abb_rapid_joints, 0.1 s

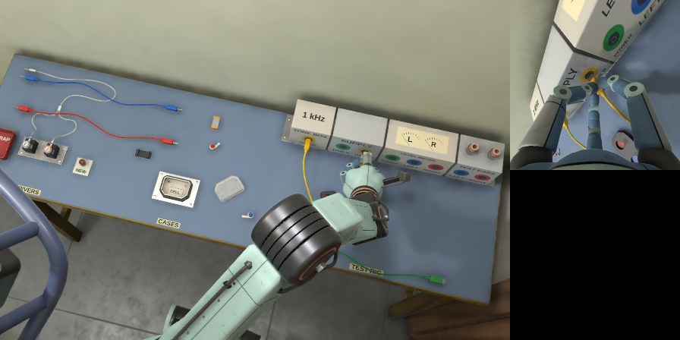R joints 32 37 109 -64 -38 -147, 560 -229 60, 76 11 -64, -63 -11 -77, 5, tips 0 -3 144, 14 5 145, -13 5 145. Torso joints 234. Base. Camera 35 -135 1323, 31 11 -94, 34 -94 1
MoveAbsJ [32.2,36.9,108.9,-64.3,-37.7,-146.8], vmax, fine, tool0;
g_MoveTo 4.5;
Set_thumb [0.0,-2.7,143.6];
Set_index [13.6,5.0,145.4];
Set_middle [-12.6,4.9,145.2];
Set_torso [234.4];
Set_base [0.0,0.0,0.0];

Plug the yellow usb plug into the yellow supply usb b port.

MoveAbsJ [31.6,37.4,107.5,-64.7,-36.9,-145.7], vmax, fine, tool0;
g_MoveTo 0.0;
Set_thumb [0.0,0.3,142.6];
Set_index [-6.3,0.9,134.4];
Set_middle [6.4,0.6,134.4];
Set_base [0.1,0.0,0.0];
